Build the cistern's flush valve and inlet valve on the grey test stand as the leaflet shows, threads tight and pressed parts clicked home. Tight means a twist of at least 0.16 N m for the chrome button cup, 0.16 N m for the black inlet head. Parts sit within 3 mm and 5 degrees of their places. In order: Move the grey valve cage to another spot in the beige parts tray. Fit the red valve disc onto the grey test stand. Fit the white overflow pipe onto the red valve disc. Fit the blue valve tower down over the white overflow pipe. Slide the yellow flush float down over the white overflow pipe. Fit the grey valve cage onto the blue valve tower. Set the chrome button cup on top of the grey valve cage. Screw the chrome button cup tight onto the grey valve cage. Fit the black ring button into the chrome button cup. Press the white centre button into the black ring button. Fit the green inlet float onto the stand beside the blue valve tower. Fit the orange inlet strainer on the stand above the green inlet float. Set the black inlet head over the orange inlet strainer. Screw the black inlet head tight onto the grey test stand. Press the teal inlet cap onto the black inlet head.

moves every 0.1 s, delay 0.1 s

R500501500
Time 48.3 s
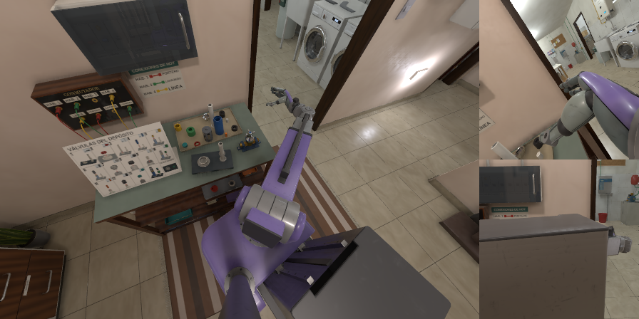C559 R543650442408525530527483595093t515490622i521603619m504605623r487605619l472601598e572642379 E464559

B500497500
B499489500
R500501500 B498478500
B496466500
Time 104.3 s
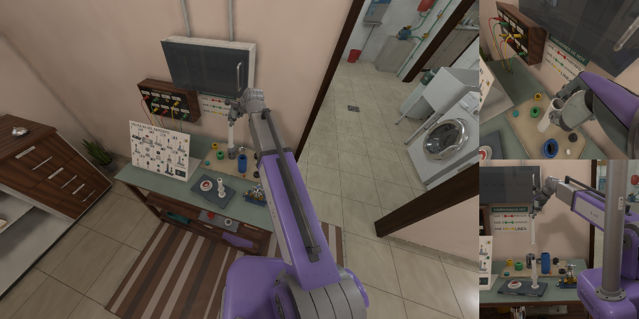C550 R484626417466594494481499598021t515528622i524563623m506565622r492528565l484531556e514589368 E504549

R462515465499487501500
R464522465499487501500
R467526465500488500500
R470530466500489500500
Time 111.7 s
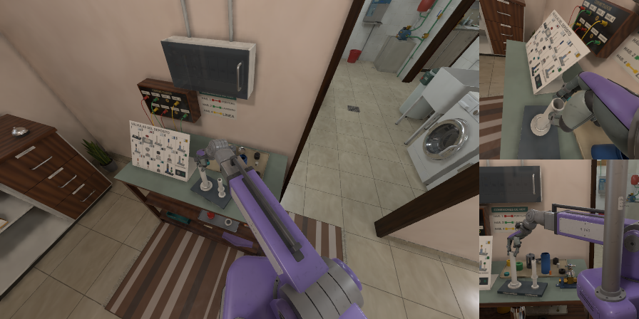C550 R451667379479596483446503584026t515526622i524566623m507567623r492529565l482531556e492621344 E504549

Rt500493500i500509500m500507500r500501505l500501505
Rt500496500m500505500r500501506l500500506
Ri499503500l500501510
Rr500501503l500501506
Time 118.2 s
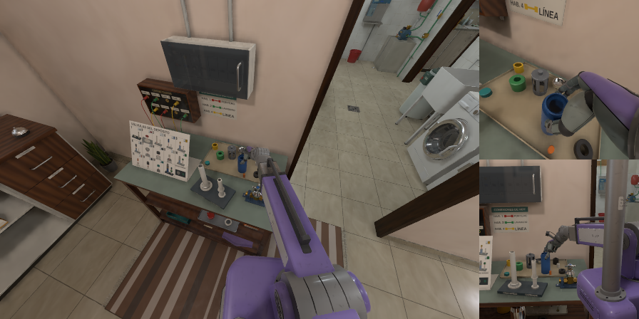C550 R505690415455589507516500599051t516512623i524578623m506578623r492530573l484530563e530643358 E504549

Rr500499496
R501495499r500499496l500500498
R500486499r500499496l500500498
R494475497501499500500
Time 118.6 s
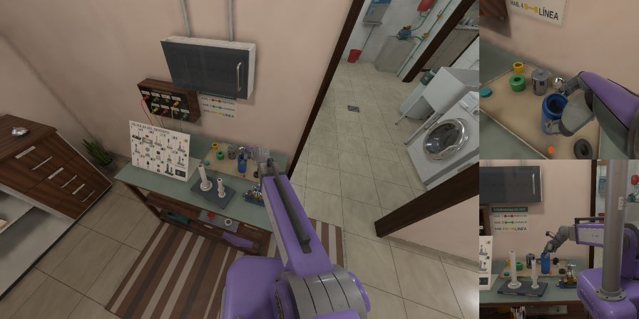C550 R505688414455589507516500599051t516512622i524578623m506579623r492528568l484530559e530641358 E504549

R485466493501497500500r500500496l500501499
R477461489500494500500
R471459487500491500500
R468459485500489500500
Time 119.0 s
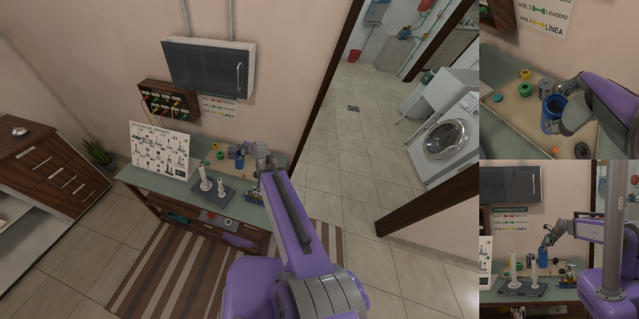C550 R498674411455589505511500599051t516512622i524578623m506579623r492528565l483531557e524629356 E504549

R466459483500487501500r500501497
R466460482500486501500
R467461482500485501500
R466462480500484501500
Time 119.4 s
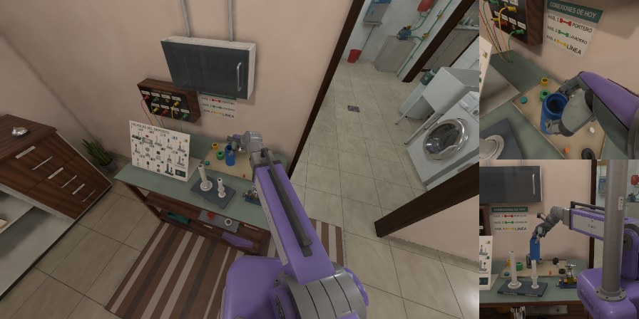C550 R484658404456590497493499600051t516512622i524578623m506579623r492529564l483531556e517616354 E504549

R466462479500484501500
R465463478500485501500
R466464477499485501500
R465465475499487501500
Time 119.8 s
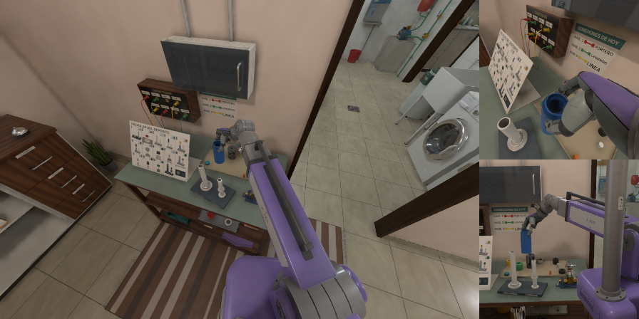C550 R470642395457590488472499596051t516512622i524578623m506579623r492529564l483531556e510603352 E504549

R465466473500488501500
R467474472500491501500
R470485473500493501500
R477499479
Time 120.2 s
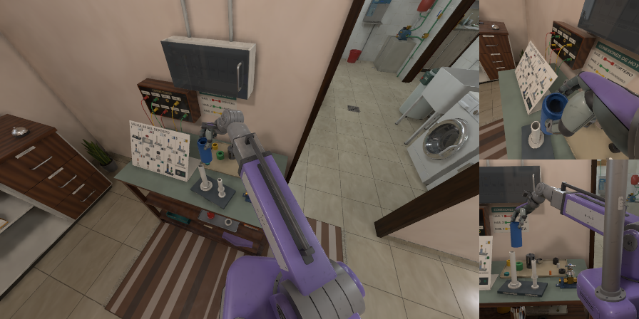C550 R456630384459590482458499591051t516512622i524578623m506579623r492529564l483531556e500595346 E504549

R488510489500498501500
R497513496t499515498
R501508499
hold
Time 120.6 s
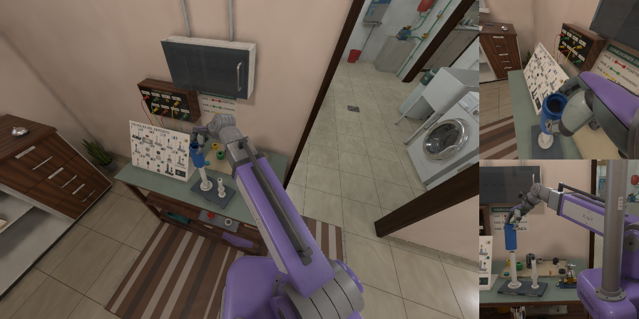C550 R451633380459589481456499590051t515512623i524578623m506579623r492529564l483531556e498598344 E504549

hold
hold
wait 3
R500508499499500498500
R499516499498500497500
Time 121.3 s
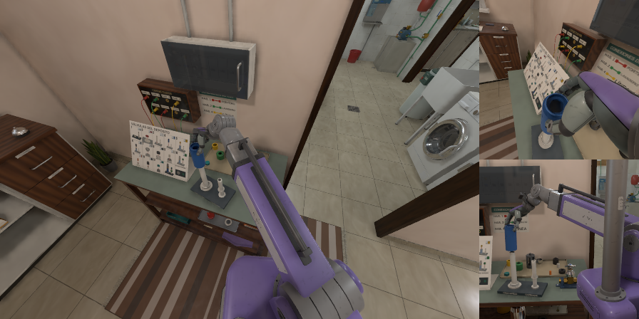C550 R451633380459589481456499590051t514512623i524578623m506579623r492529564l483531556e498598345 E504549

R500523499
R501527499
R502529499
R501529499t501515498
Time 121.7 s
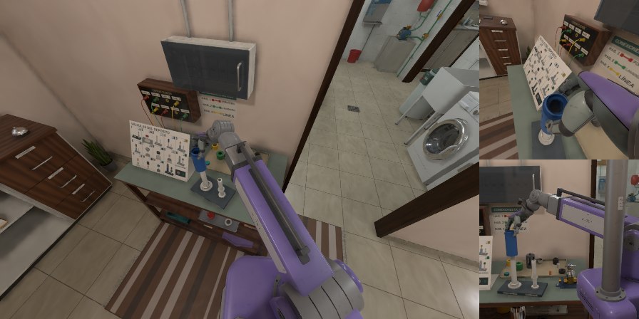C550 R451643380461590479456502590051t514512623i524578623m506579623r492529564l483531556e497606345 E504549

R501530499500500499500
R501530499
R501529500
R502529500
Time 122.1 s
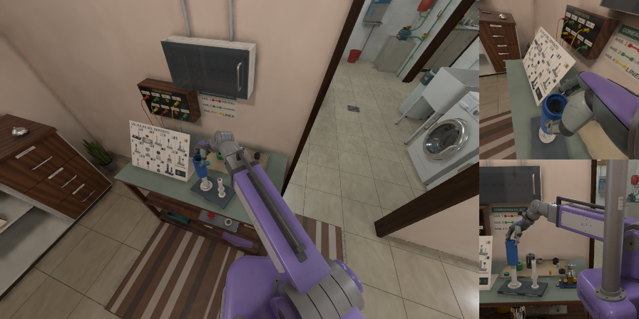C550 R451656380462590479455502589051t514512623i524578623m506579623r492529564l483531556e497616345 E504549

R501530500
R501530499
R501530499t502515497
R502528499
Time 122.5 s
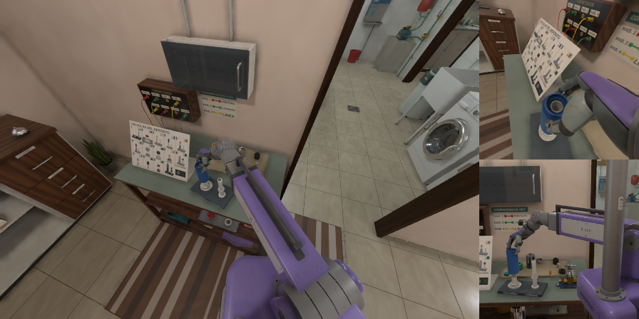C550 R450668380462590479456502590051t514512623i524578623m506579623r492529564l483531556e497626345 E504549

R501525500
R501520499
R501512499
hold
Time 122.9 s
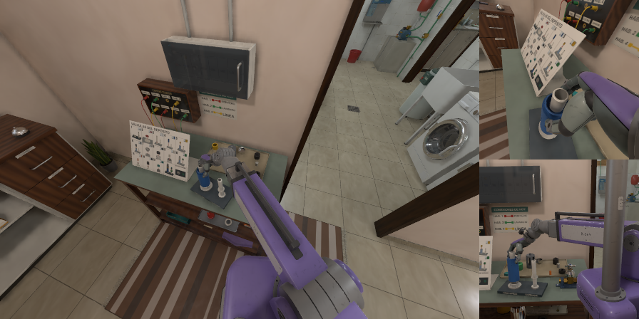C550 R451677380462590479455502590051t516512623i524578623m506579623r492529564l483531556e497633345 E504549

hold
R501500500
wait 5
R501501499
R501503500502500501500t499515497m501490497
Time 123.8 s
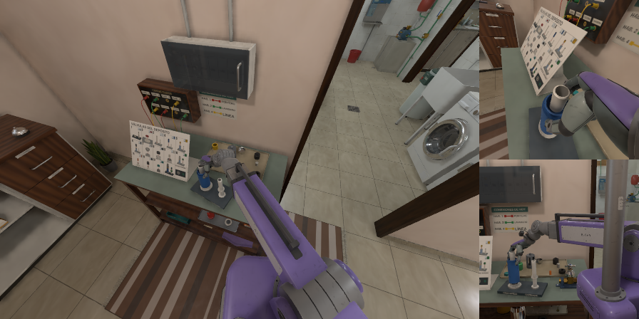C550 R451678380462590479456502590051t516512623i524578623m506579623r492529564l483531556e497633345 E504549

R501505500
R502506499
R502506499
R501506500
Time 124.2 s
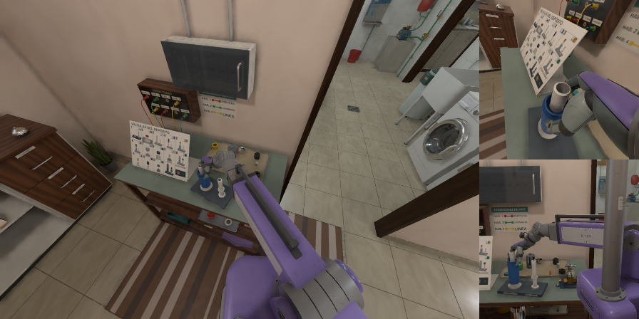C550 R451680380462590480456501590051t514512622i524578623m507579623r492529564l483531556e497635344 E504549

R501506500
R501506499
R501506499t502515497i498492500
R501506499
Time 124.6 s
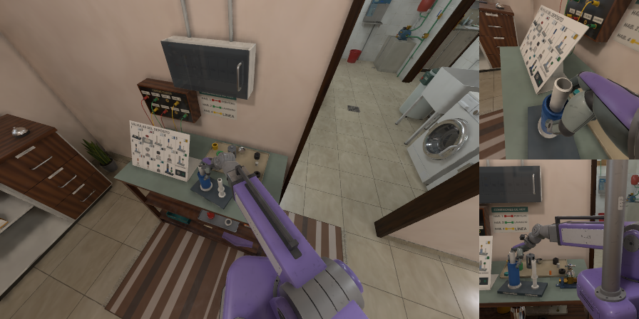C550 R451683380462590480456500590051t515512622i524578623m507579623r492529564l483531556e497637344 E504549

R501505499
hold
R501500500
hold
hold
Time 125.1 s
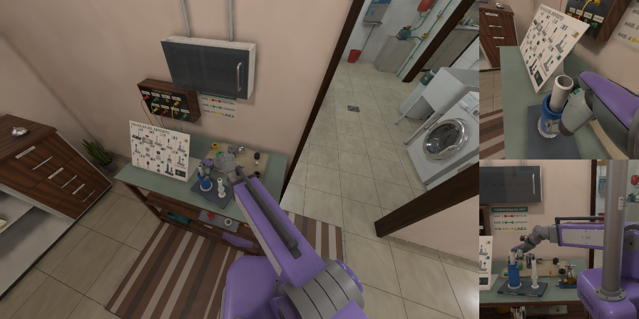C550 R451683380462590480456501590051t516513622i523579623m507579623r492529564l483531556e497638344 E504549

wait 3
Rt500519496i499489499m499487497r500500499
Rt502532491i499482497m499481495l501500502
Rt503540486i498477496m499476492
Rt503541485l501500501
Rt503543485i498477496m498475492
hold
Rt503542484
R500502499
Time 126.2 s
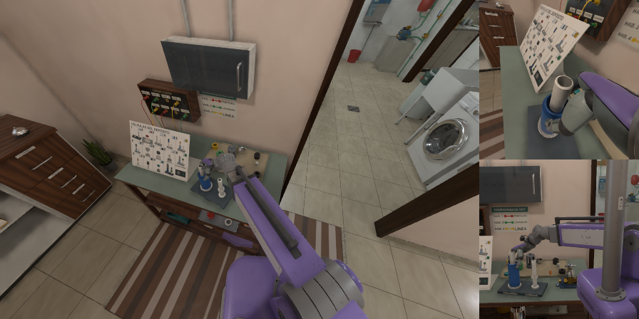C550 R451683380462590480456501590050t516513623i523578623m506578623r492529564l483531557e497637344 E504549

R500503499
R501505499
R501507499
R501508499
R500509500
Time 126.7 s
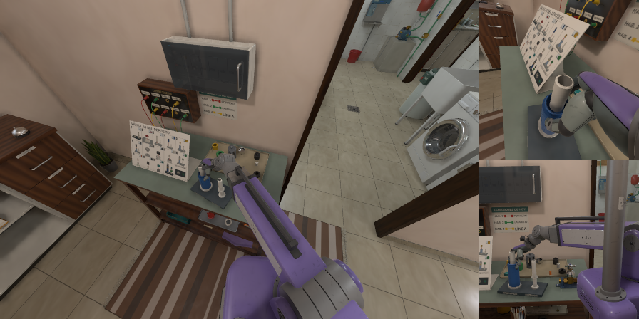C550 R451684380461590481456500590049t517514623i524578623m506578623r492529564l483531557e497638344 E504549

R500509500
Rt502543484
hold
R500508499500500499500
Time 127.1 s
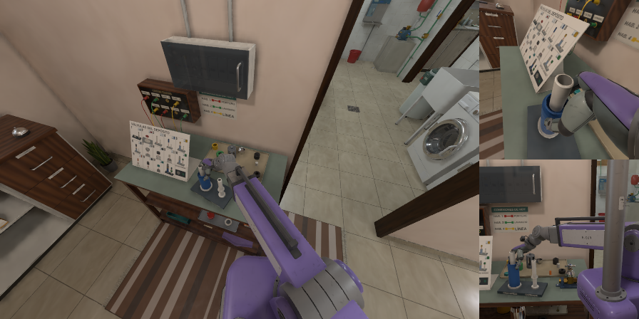C550 R451684380462590481455500590050t517514623i524578623m506578623r492529564l483531557e497639345 E504549

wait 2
R500506499t501533490i498483497m500481495
R500504499t500512498i499494500m500494499r500500499l501500500
Rt500499500i500501500m499500500r500500501l500500501
R500504499m499500500r499500500l500500501
Rt500499500m499500500r500500499l500500501
Ri499500500m500501500r500500499l501500500
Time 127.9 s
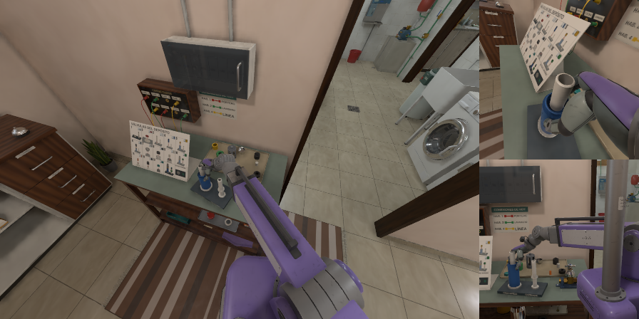C550 R451685380462590481455501590054t518511623i524580623m506580623r492529565l483531557e497639344 E504549

Rt500498500i500502500m500503500
Rt499494499i500507500m501507500r500500503l500500503
Rt498493499i500510499m501509500r499501507l500500505
Rt498496500i500507500r499501505l499501510
R501499499t499499500i500502500m500502500r499500503l499501506
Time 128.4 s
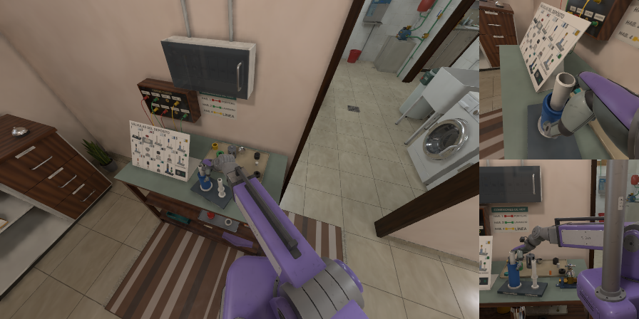C550 R451685380462590481456501590069t516505622i524589623m507589623r492529570l483531561e497639344 E504549

R501489499t499501500r500501503
R501475500r500501503l500501502
R501462500r500501503l500501502
R501453500t500501500m500499500r499501504l500501505
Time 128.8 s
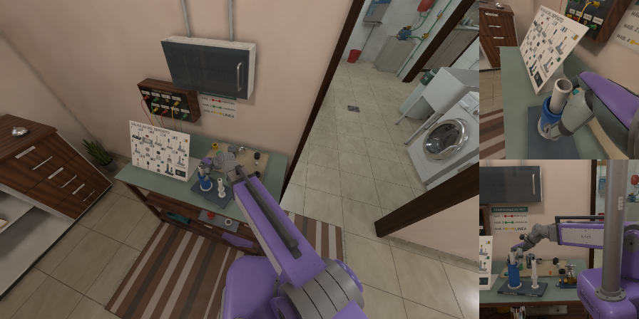C550 R451678380462590481456500590069t515505622i524589623m506589623r492530574l482532566e497631344 E504549

R500450505t500505500i500497500m500495500
R499454513500502500500
R498472530500504500500t500504500i500496500m500495500r500500501
R496493545500507500500t500503500i500497500
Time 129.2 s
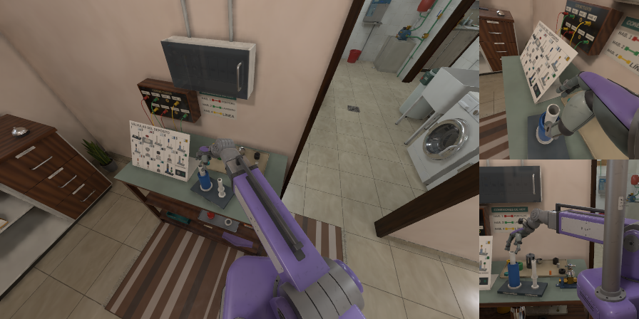C550 R450659384462591482457501590061t515509622i524586623m506585623r491531578l481532570e496617349 E504549

R496510553501510499500l501500501
R498517553501512499500i500498500m500498500r500500499
R500520552501514499500t500510499i499493500m500494499r500499497l501499498
R501522551501516498500t499500500i500499500m500501500r500500499l500500501
